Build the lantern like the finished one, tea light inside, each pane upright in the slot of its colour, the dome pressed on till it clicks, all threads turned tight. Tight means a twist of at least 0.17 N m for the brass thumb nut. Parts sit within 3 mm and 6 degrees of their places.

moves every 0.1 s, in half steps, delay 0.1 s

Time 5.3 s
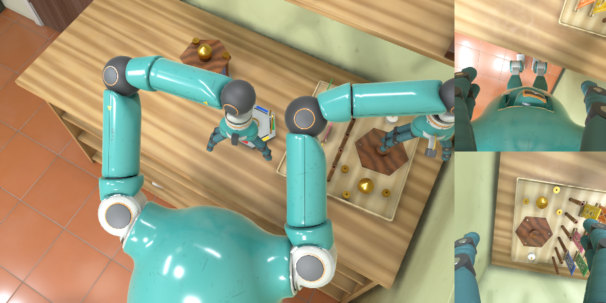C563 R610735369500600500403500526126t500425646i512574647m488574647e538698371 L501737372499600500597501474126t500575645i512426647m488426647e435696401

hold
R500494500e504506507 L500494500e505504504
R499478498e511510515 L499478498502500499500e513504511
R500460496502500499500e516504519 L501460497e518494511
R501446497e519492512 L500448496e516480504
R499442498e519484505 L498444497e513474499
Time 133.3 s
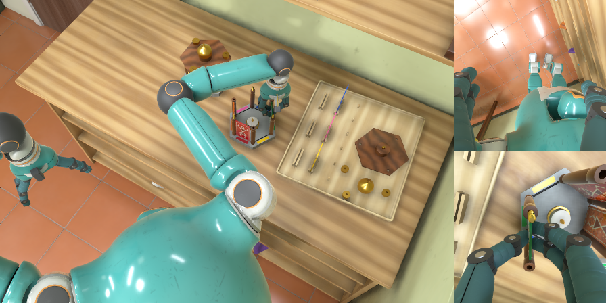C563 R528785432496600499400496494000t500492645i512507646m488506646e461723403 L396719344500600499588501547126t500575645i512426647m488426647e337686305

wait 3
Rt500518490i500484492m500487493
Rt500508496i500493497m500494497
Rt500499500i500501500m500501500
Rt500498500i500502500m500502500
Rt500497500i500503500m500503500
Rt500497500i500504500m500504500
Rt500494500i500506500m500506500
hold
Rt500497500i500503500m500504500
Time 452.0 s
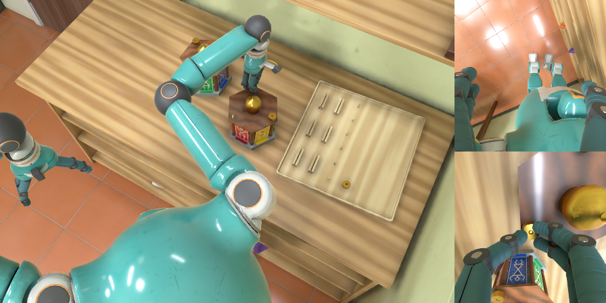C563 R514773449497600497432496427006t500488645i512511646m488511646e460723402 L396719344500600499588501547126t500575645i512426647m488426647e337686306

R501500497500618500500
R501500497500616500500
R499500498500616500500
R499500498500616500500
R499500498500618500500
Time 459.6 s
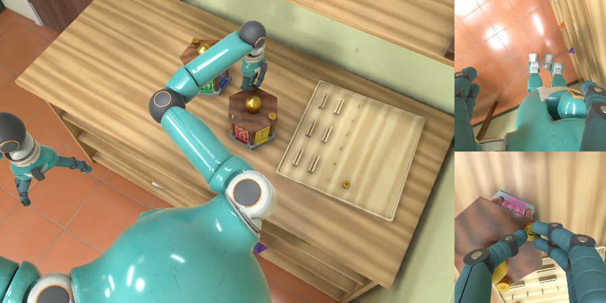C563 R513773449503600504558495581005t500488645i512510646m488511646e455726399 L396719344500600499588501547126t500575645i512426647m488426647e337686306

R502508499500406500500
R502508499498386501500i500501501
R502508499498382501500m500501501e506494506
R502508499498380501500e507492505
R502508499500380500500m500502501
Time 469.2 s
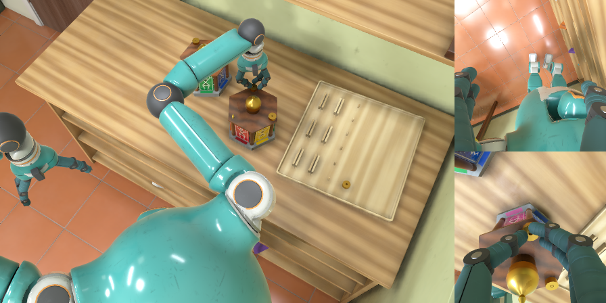C563 R514772449504600500600496499008t500488645i512506644m488521650e456720398 L396719344500600499588501547126t500575645i512426647m488426647e337686305

R501500502500616500500i500505502m500491497
R502500503500616500500
R501500502500618500500
R503502501500616500500m500498499
R503500501500616500500
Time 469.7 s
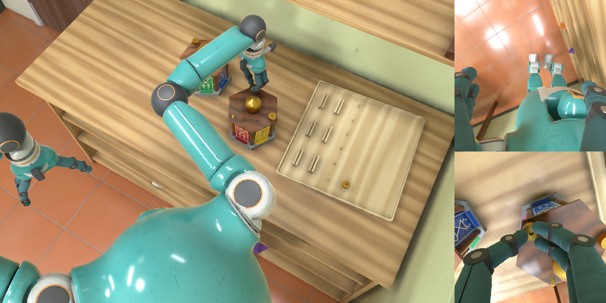C563 R514772449502600496545496411006t500488645i512511646m488512647e458722401 L396719344500600499588501547126t500575645i512426647m488426647e337686305

R502500499500616500500
R502500499500618500500
R503502498500618500500
R503502498500616500500e504496502
R501500497500618500500
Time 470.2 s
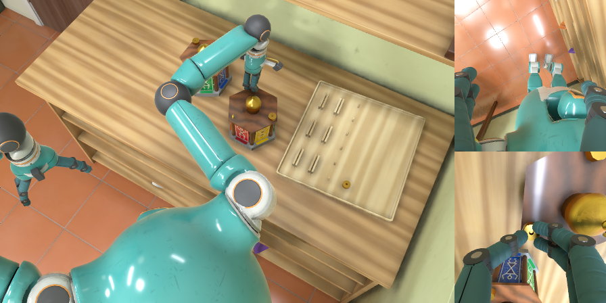C563 R514772449497600497433496426005t500488645i512511646m488511647e460722402 L396719344500600499588501547126t500575645i512426647m488426647e337686305

R499500498500618500500
R501500497500616500500
R501500497500616500500
R499500498500618500500
R499500498500618500500
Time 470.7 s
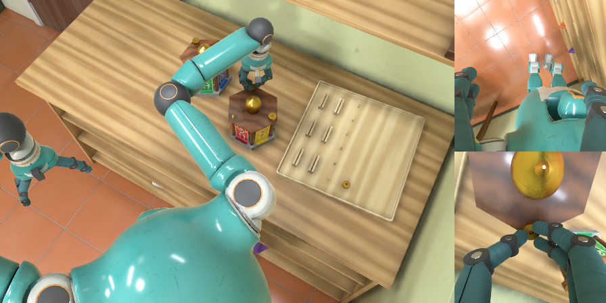C563 R514772449496600501403496526005t500488645i512511646m488511647e459723401 L396719344500600499588501547126t500575645i512426647m488426647e337686305

R497500499500618500500
R497502499500616500500
R497502499498616501500
R497500499498616501500
R497500499500616500500
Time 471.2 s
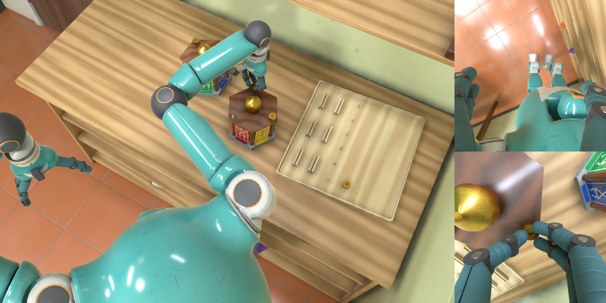C563 R514772448499600504477496597005t500488645i512511646m488511647e457724400 L396719344500600499588501547126t500575645i512426647m488426647e337686305

R498500501500616500500
R498500501500618500500
R498502501500610500500
R498506501500570500500
R500510500500516500500
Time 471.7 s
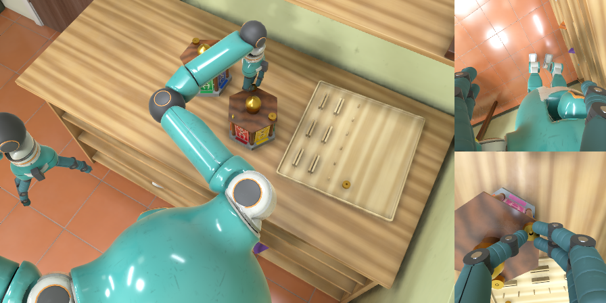C563 R513773449502600504558496581005t500488645i512511646m488511646e456726399 L396719344500600499588501547126t500575645i512426647m488426647e337686305

R502510499500456500500e500498500
R501510497500408500500e501494502
R501508497498386501500t500499501
R502508499498382501500
R502508499498378501500m500501502
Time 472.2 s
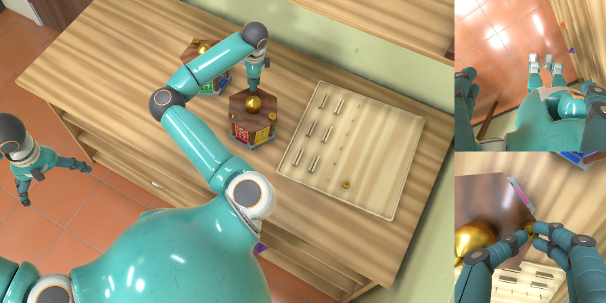C563 R514773449500600505486495599005t500489645i512512647m488510646e456725399 L396719344500600499588501547126t500575645i512426647m488426647e337686306

R502508499500380500500t500498501
R502508499498380501500m500502502
R503508501498380501500
R503510501498380501500m500503502e508496507
R503510501500380500500t500498501m500504502
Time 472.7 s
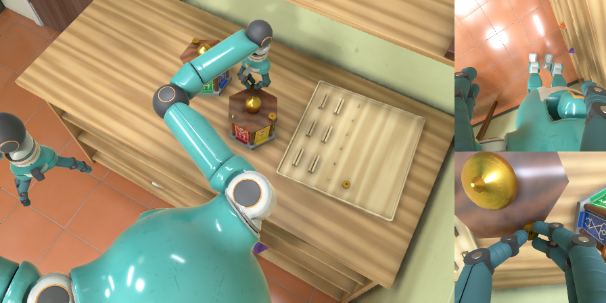C563 R514773449496600502405495532005t500488645i512512647m488509646e459724401 L396719344500600499588501547126t500575645i512426647m488426647e337686306

R503508501499380498500
R503508501499380498500i500498500m500505502
R503510501497380499500t500498501
R503510501498380501500i500497499
R501508502498380501500m500506503e500498500
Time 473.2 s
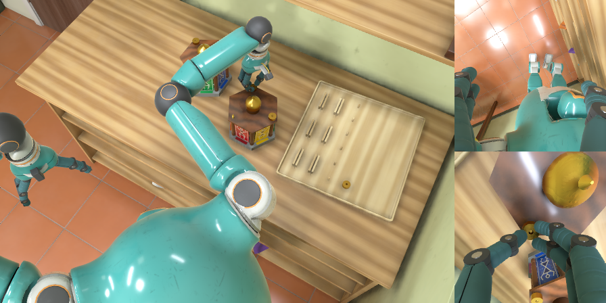C563 R514773449497600497436496423006t500487646i512513647m488509646e460724402 L396719344500600499588501547126t500575645i512426647m488426647e337686306

R501508502499380498500i500496498
R500508500499380498500
R502508499500380500500i500495498m500507503
R501508502500380500500i500495498
R501508502502380499500
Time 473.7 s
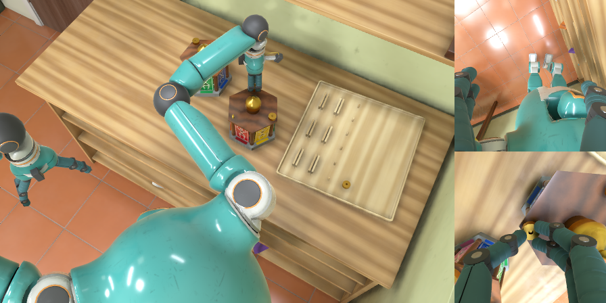C563 R514773449501600496529496404007t500487646i512513647m488509646e459723401 L396719344500600499588501547126t500575645i512426647m488426647e337686306

R501508502502380499500i500494498m500508504
R501508502500380500500t500500499e491496492
R500508500500380500500t500501499i500494498e491494492
R500510500500382500500i500494498m500508503e491496492
R500510500500380500500i500494498
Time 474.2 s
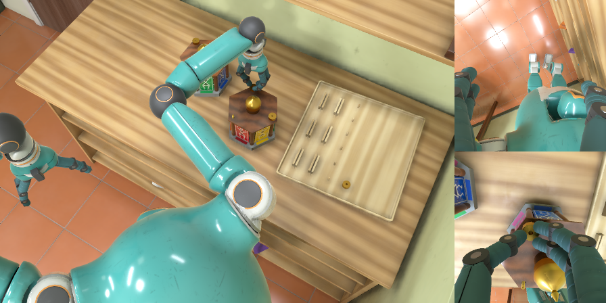C563 R514772449504600499598496481006t500487645i512511647m488510646e456722399 L396719344500600499588501547126t500575645i512426647m488426647e337686306

R498510501500388500500m500509503
R498510501500428500500
R498510501500472500500m500510504
hold
hold
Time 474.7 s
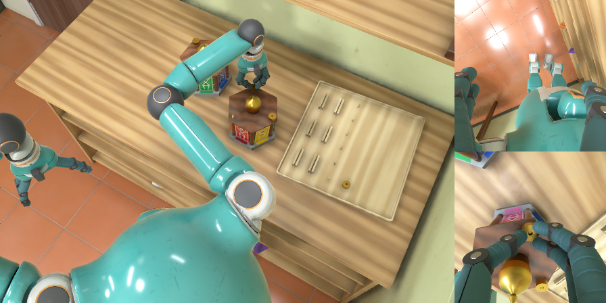C563 R513772449505600502594495534006t500488645i512511647m488510646e455721398 L396719344500600499588501547126t500575645i512426647m488426647e337686306

Rm500510504
R500506500t500496501i500499498m500515504
R500496500t500487500i500508498m500524502
R500484500499506503500t500488500i500509498m500526502
R501484502500546507500t500493500i500510500m500510499
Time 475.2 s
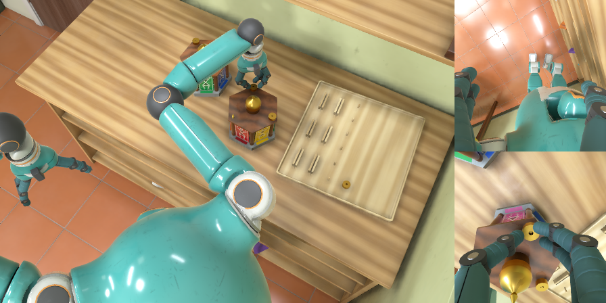C563 R513770449504600501596496528030t500477645i512517645m488531649e455720398 L396719344500600499588501547126t500575645i512426647m488426647e337686306

R501492502501588509500i500506501m500496498
R501500502499610505500m500490498
R503500501499614503500i500502501
R503500501500614500500
R503500501500614500500
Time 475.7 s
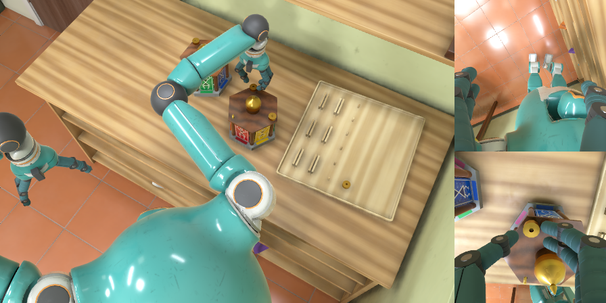C563 R514770449500600500581500441028t500477646i512522646m488523647e458721400 L396719344500600499588501547126t500575645i512426647m488426647e337686305

R501502502500616500500
R500502500500616500500
R500502500500614500500
R502500499500614500500
R502500499500614500500
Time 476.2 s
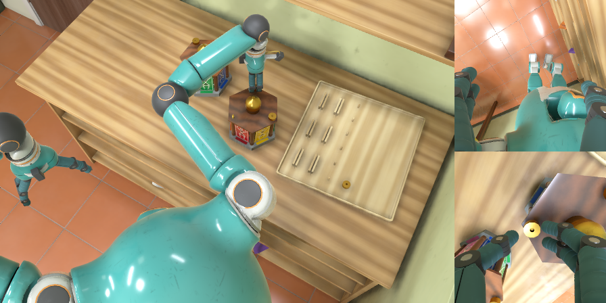C563 R514770449500600500487500401028t500477646i512522646m488523647e458722401 L396719344500600499588501547126t500575645i512426647m488426647e337686305

R502500499500616500500
R501500497500614500500
R501500497500614500500
R501502497498614501500
R499502498498614501500e500496500
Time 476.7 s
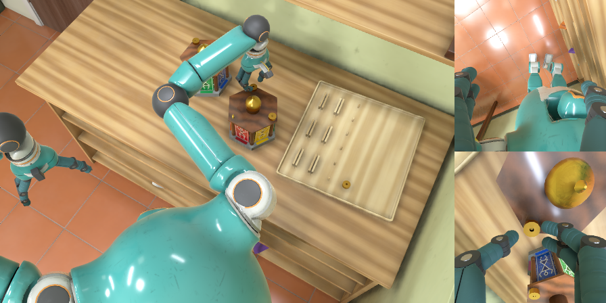C563 R514770449500600500407500463028t500477646i512522646m488523647e458724401 L396719344500600499588501547126t500575645i512426647m488426647e337686305

R500500500500616500500
R499500498500614500500
R499502498500614500500
R497504499500614500500
R497506499500614500500
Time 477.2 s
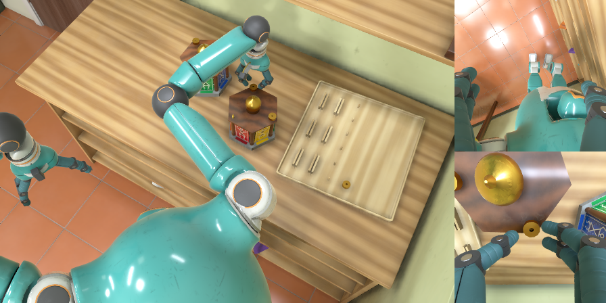C563 R514771448500600500431500572028t500477646i512522646m488523647e458724400 L396719344500600499588501547126t500575645i512426647m488426647e337686306

R500510500500606500500
R500516500500566500500
R500520500500524500500
R500520500
R500516500500500500500
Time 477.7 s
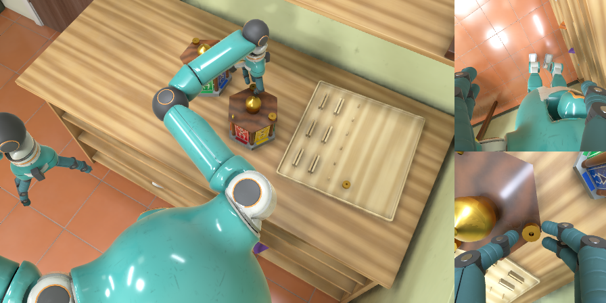C563 R514775448500600500465500594028t500477646i512522646m488523647e457727400 L396719344500600499588501547126t500575645i512426647m488426647e337686306

R500510500
hold
R500500500
hold
Rt500505500i500497500m500496500
Rt500506500i500496500m500495500
hold
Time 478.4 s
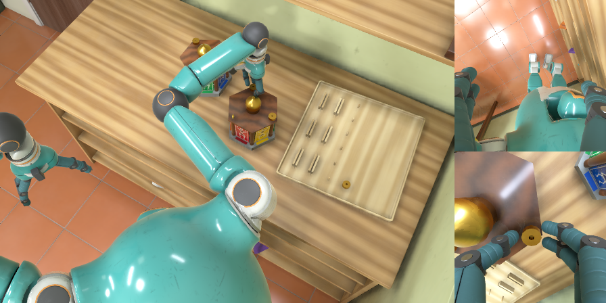C563 R514776448500600500465500594025t500479646i512521646m488521647e457728400 L396719344500600499588501547126t500575645i512426647m488426647e337686306

Rt500505500i500496500m500495500
Rt500500499i500496500m500496500
Rt500502499i500501500m500499500
Rt500508497i500497499m500496498
Rt500514495i500493497m500493497
R500500500500496500500t500517493i500490496m500490496
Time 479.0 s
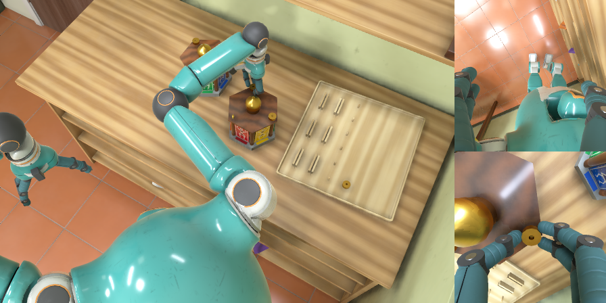C563 R514776448500600500465500594016t500483645i512517646m488516646e457728400 L396719344500600499588501547126t500575645i512426647m488426647e337686306

R498498501500474500500t500515494
R498494501500446500500t500515494i500490497m500490496
R500494500500422500500
R500494500500406500500
R500496500500398500500e501492502
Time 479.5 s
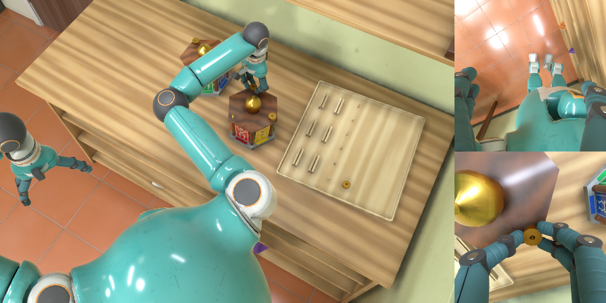C563 R514776449500600500416500554014t500485645i512517646m488516646e457728400 L396719344500600499588501547126t500575645i512426647m488426647e337686306

R501496502500396500500
R500496500500396500500
R500496500500396500500
R500496500500398500500
R501500502500404500500
